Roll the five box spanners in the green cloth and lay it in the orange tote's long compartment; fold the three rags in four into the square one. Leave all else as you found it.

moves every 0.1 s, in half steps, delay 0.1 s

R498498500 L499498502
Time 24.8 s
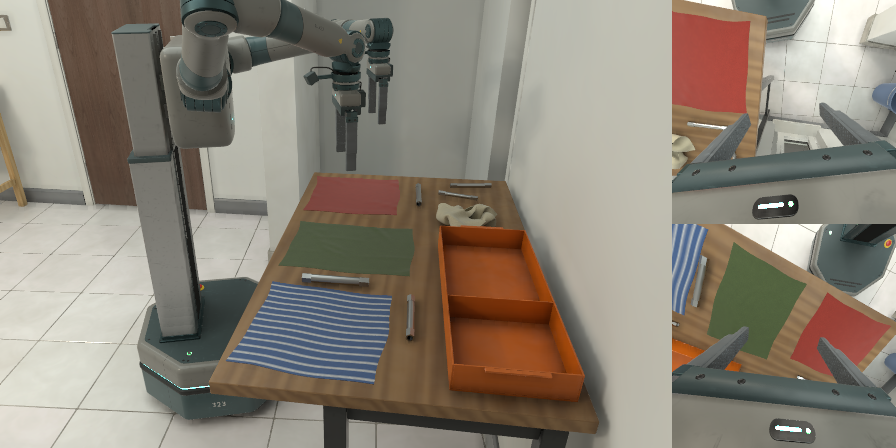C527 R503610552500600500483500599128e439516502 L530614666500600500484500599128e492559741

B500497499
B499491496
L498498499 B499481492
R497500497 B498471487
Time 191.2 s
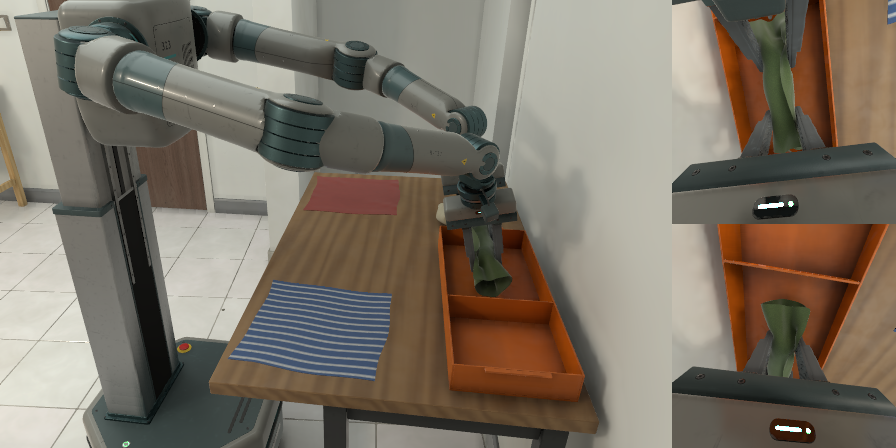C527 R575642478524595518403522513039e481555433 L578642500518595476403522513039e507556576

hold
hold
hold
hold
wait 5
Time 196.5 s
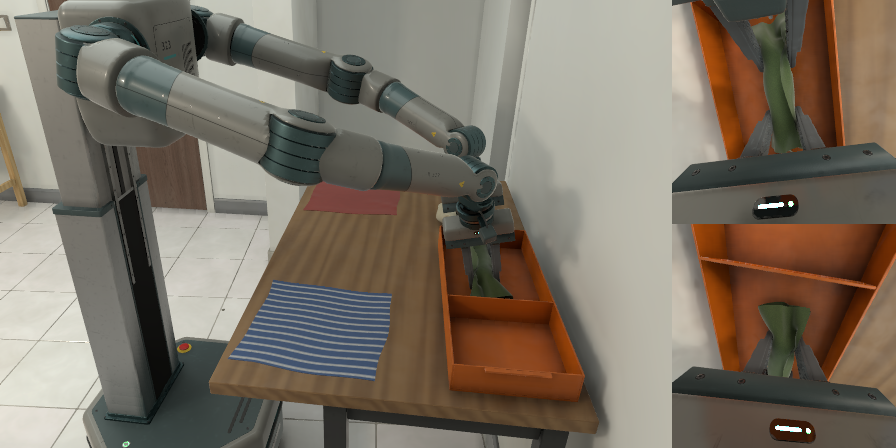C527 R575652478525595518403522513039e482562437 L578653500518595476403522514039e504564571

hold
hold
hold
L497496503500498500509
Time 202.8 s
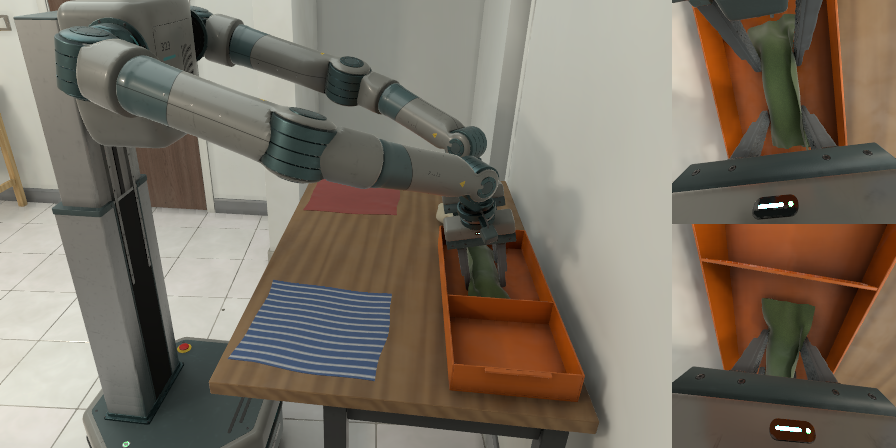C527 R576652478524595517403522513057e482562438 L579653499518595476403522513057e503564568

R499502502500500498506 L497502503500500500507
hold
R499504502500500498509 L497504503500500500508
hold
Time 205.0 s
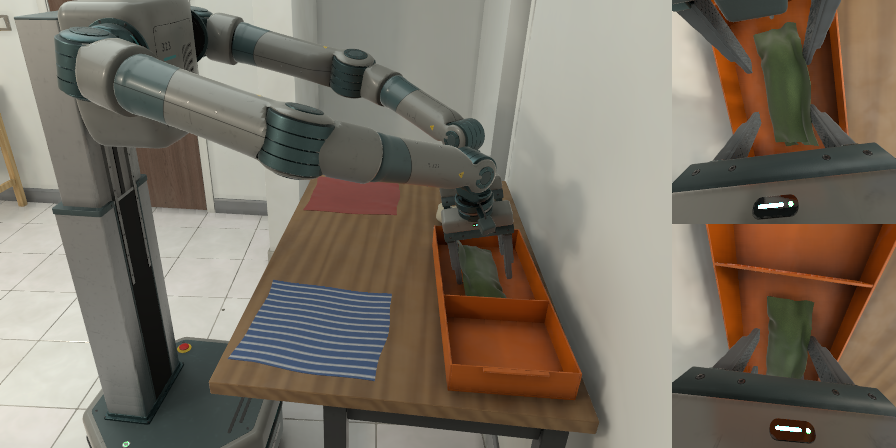C527 R574646478525595517404523513088e481558433 L577646500519595476403522513088e507559576

R470422505500500502500e496452476 L469422507500500502500
R465422506501500504500 L463420507501500504500
R465432506 L463432509
R466446506 L465446506
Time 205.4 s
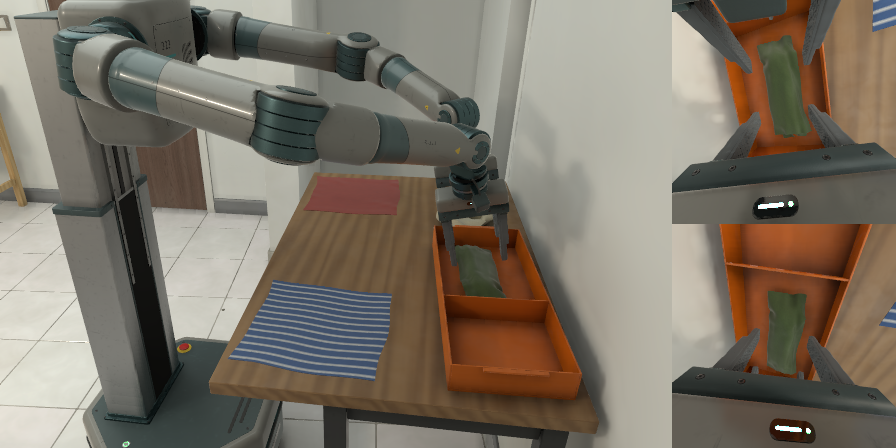C527 R569635479524596517403522514088e479550428 L572635500518596477403522513088e509550583

R477464506 L475466506
hold
hold
hold
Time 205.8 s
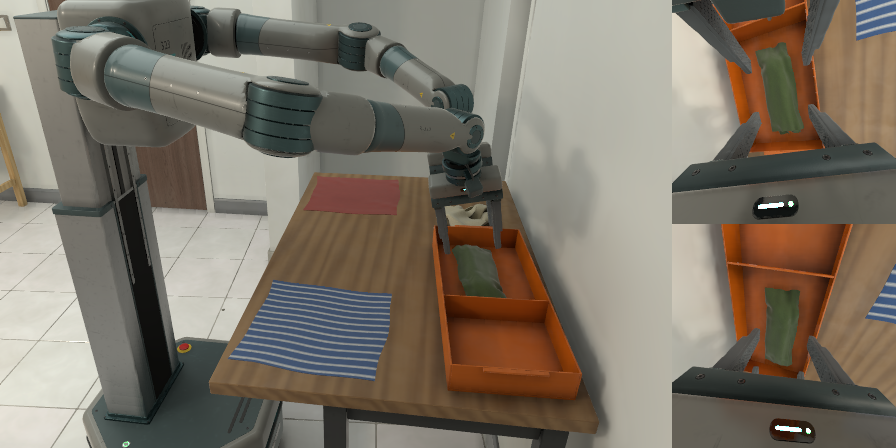C527 R566630479524596518403521514088e478547425 L569631501518596477403521513088e510547585

hold
hold
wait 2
R497496505 L497496505
hold
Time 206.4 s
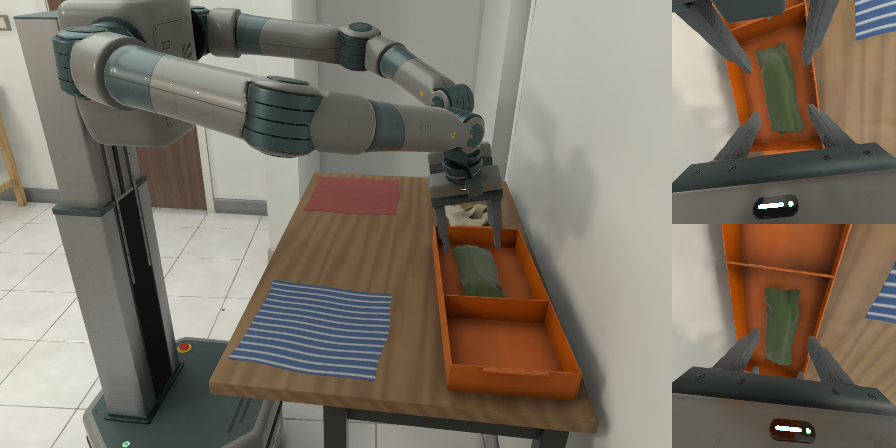C527 R566630479523596518403521514088e478547425 L569631501517596477403521513088e510547585

hold
hold
L499498502
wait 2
R486498493500500502460 L485498497500500502460
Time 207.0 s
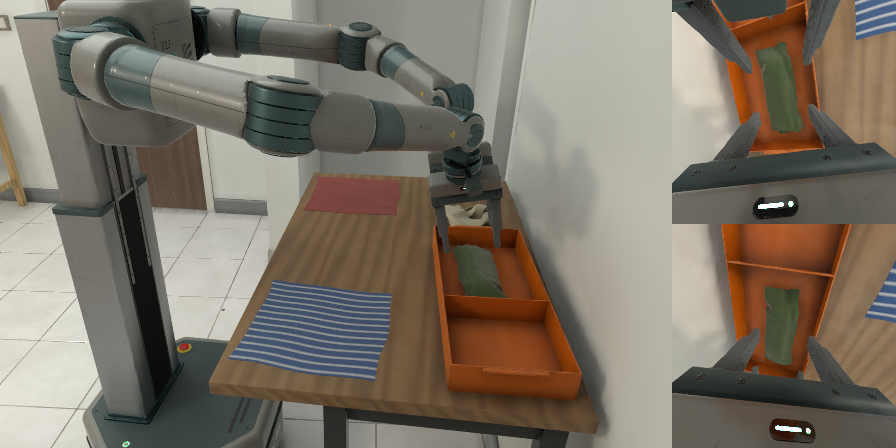C527 R566630479523596518403521514088e478547425 L570630501517596477403521513088e510547586

R472500486499500504460 L471498490500502502460
R452500472499502504466 L452498481503502503462
R433498462498502507500 L436496472503502505500
R417496452498502507500e457488440 L420496466506502507500
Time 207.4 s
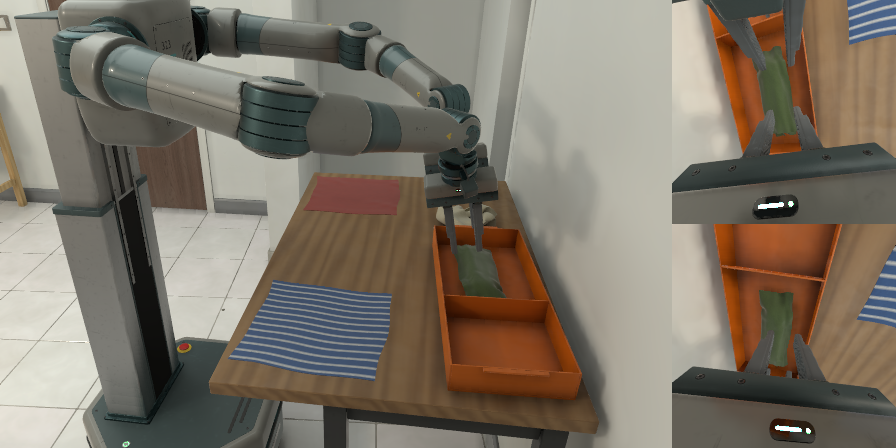C527 R561630476521596517403519514037e475547421 L564631499516596478403519514036e510546585

R405496445496502509500e455484439 L409496462506502507500e496484474
R400498442496504509500 L404498461506502507500
R397500440496504509500 L402498460506502507500
R395502441496504509500 L400502460506502509500
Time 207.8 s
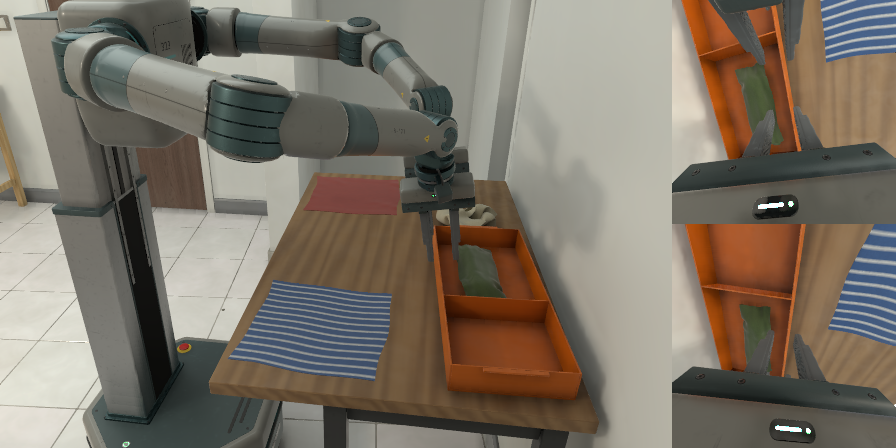C527 R546630467518597515402516515037e466544410 L550630492512597481402515515036e510543582

R395506441496504511500 L400504460506502509500
R393508441495502512500 L402508460506502507500
R395512441495502512500e436494445 L402512460508502506500
R396514443496502509500e434496448 L402516462508502506500
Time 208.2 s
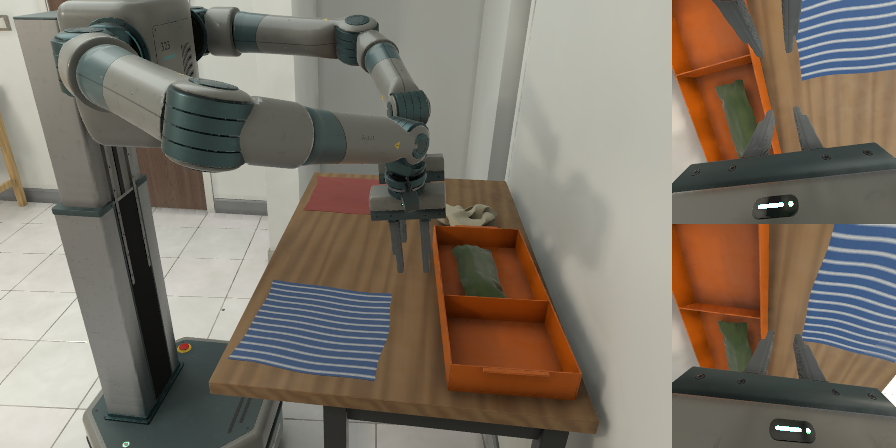C527 R530632457513598512402511517037e455543400 L535632486508598484402511517036e509542576

R396518445496504509500e433496450 L402518462508502506500
R396520445496504509500 L403520464506502507500
R396524445496504509500 L402524462506504507500
R396528445496502509500 L403528464506502507500
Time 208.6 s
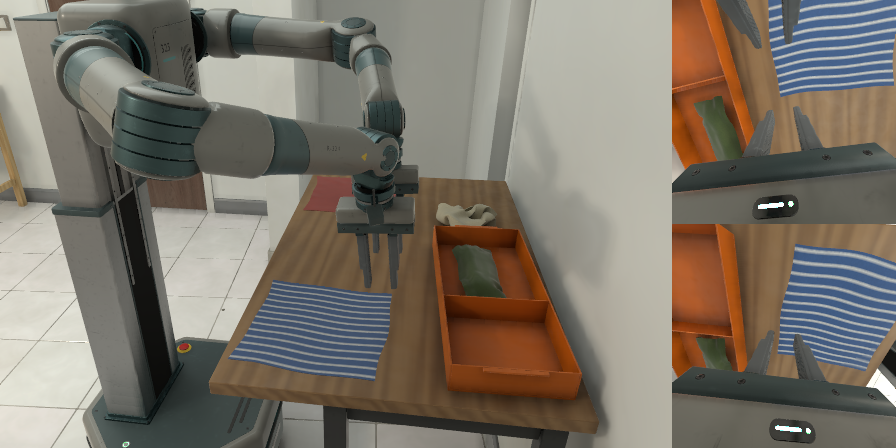C527 R514635448509599510402507519037e443543392 L520635479505599488402507518036e506543569

R396528445496502509500 L402528462506502507500
R396528445494502510500 L403528464508502506500
R399528446494502510500 L405528465
R404528449496502509500 L410528466507504504500
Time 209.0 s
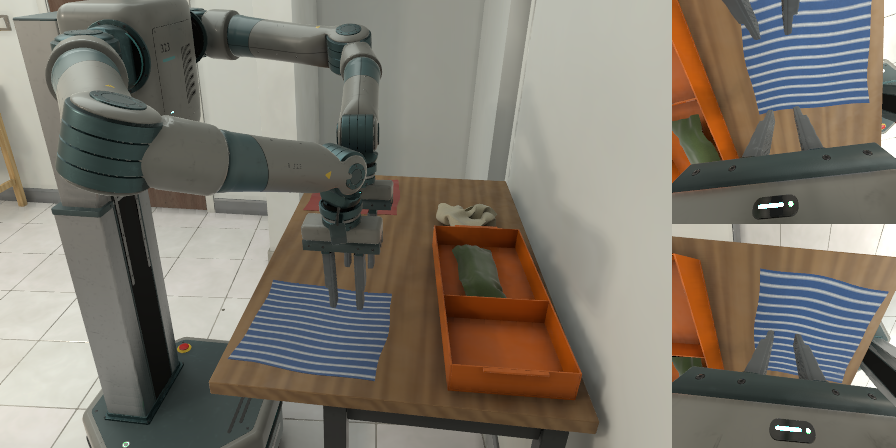C527 R499640439505600507402503520037e431544385 L505640473501600491402503520036e503546560

R411526453496502507500e434504475 L418526468505502505500
R427520462497502505500e446498480 L432520475505502505500
R444514472497502505500e462498487 L446514480
R463508484 L465510490
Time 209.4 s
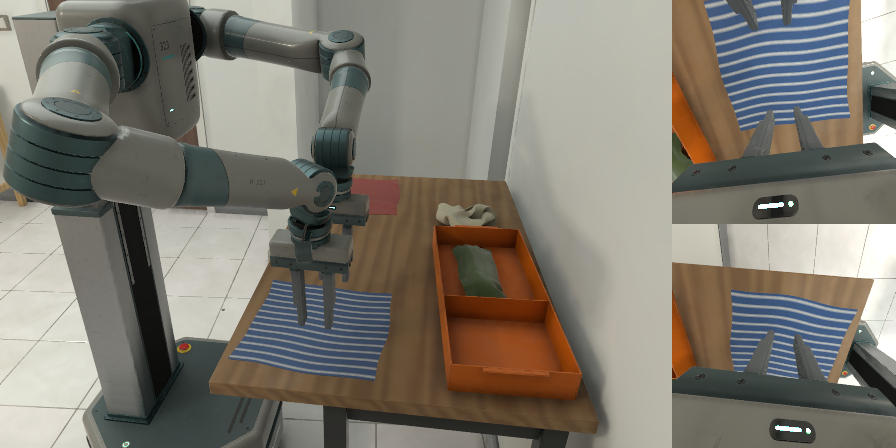C527 R486644432502600506402501521037e421545382 L494644468499600494402500521036e499549553

hold
hold
hold
hold
R498514500 L498510500
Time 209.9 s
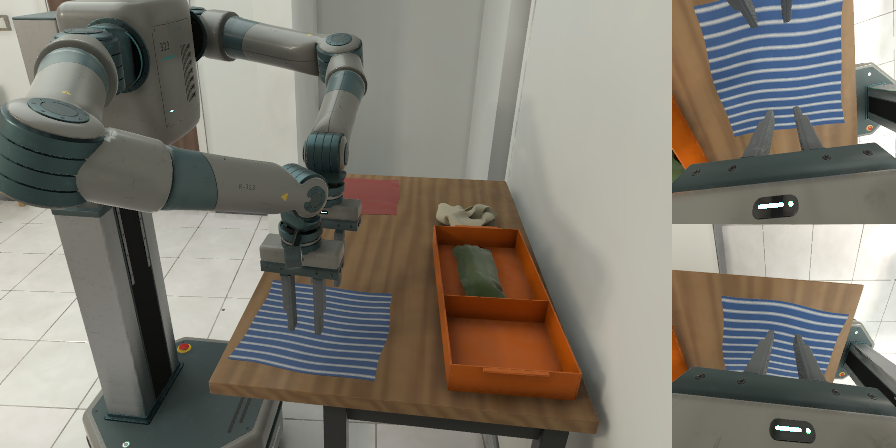C527 R484644431501600505402499521037e420545381 L492645468499600495402500521036e499549552

R500528500 L498524500
R502542500500498498500 L500538500
R502544500 L500544500500498500500
R502540500 L500540500
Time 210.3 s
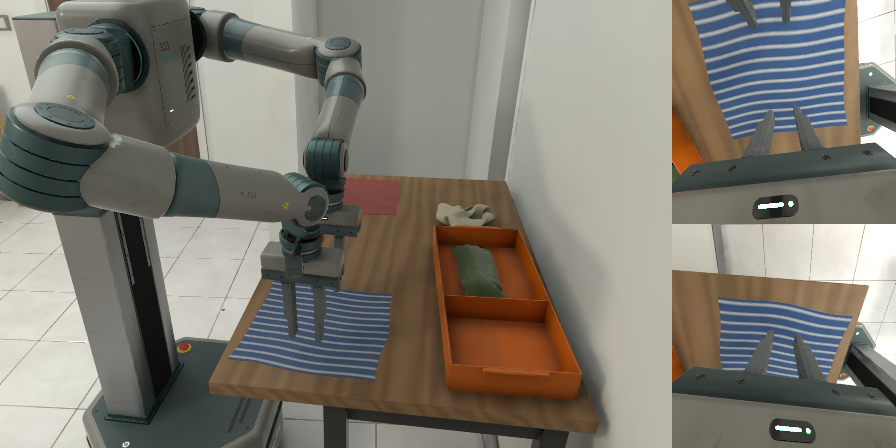C527 R485650431501600505402500520037e421547382 L492649467498600495402500521036e498553551

R500534500500498500500 L500534500
R500524500 L499524502
R500516502 L499518502
hold
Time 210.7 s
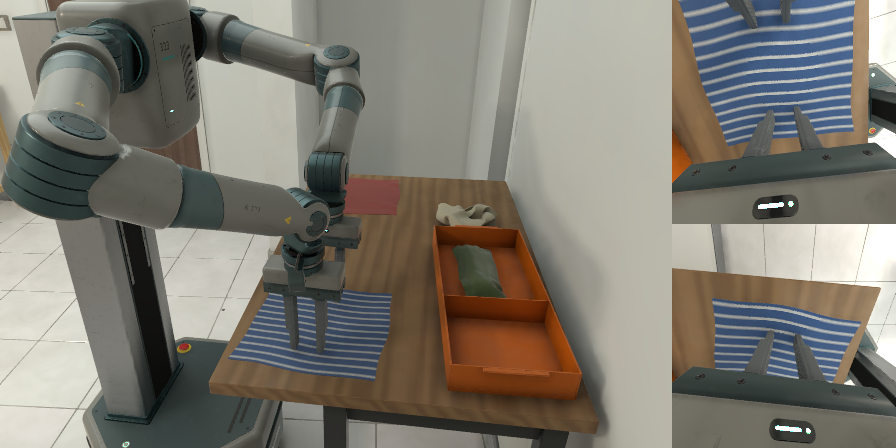C527 R485655430501600505402500520037e422549382 L492654467498600495402500520036e497556550

R499502502
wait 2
R499500502 L499500502
R499502502 L499502502
R499504502 L499504502
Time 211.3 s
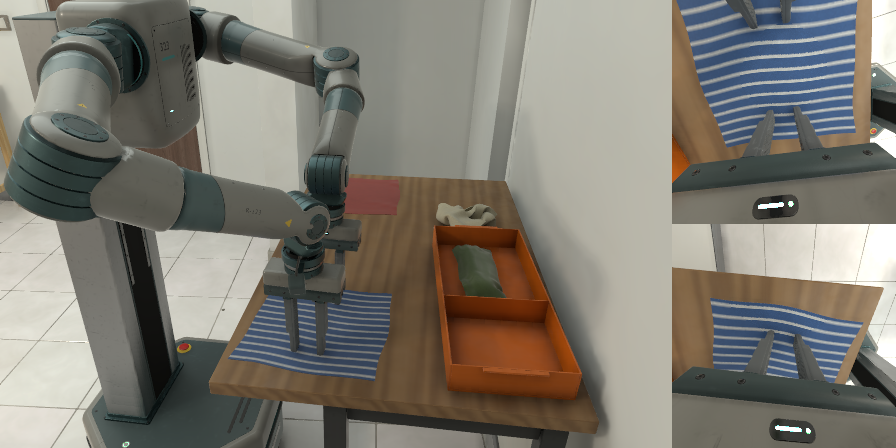C527 R485655430501600505402500520037e423549382 L492655467499600495402500520036e497557550

R499506502 L499504502
R499506502 L498506500
L498506500
R499506502500500500496 L498508500500500500497
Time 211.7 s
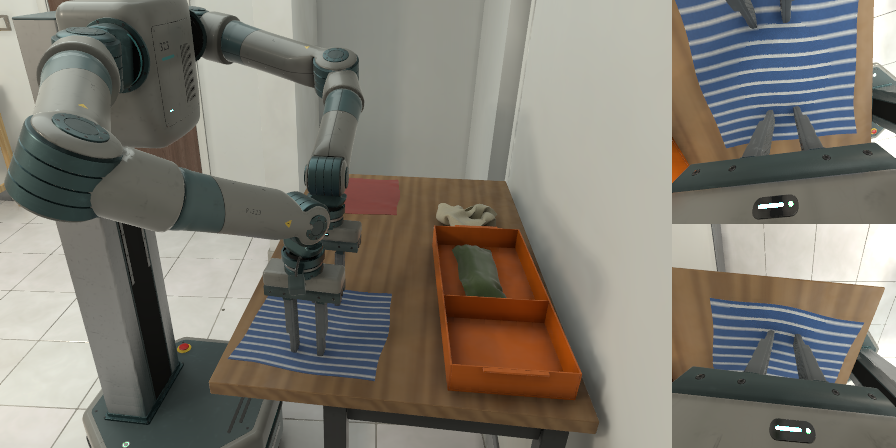C527 R485656430501600505402500520037e423550382 L492656467499600495402500520036e497557550

R499504502 L498506500
hold
L499504502
R498504500500500500496 L499504502500500500495
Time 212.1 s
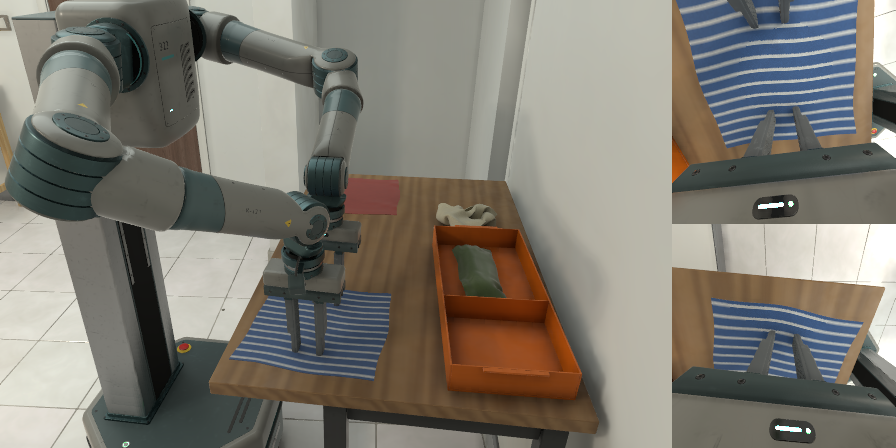C527 R485656431501600505402500520033e423550382 L492656467499600495402500520033e496557550

hold
hold
hold
R498504500500500500496 L499502502500500500496
hold
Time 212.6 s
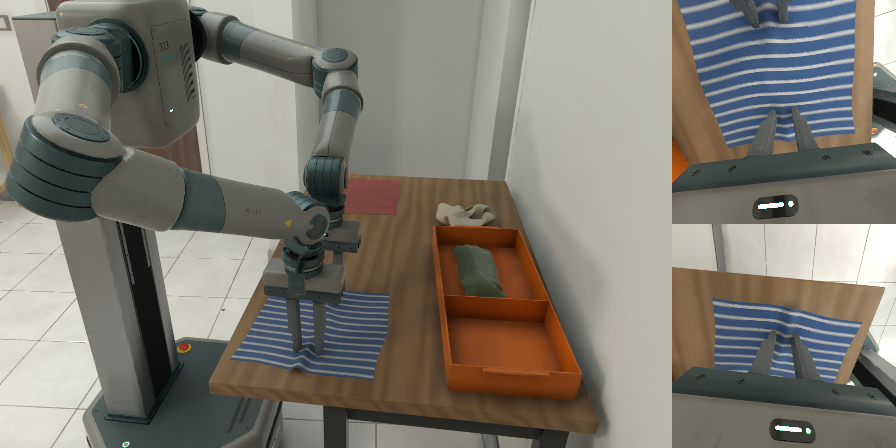C527 R485656430501600505402500520025e423550382 L492656467499600495402500520025e496557550

L499504502
hold
R498504500500500500496 L499504502500500500497
hold
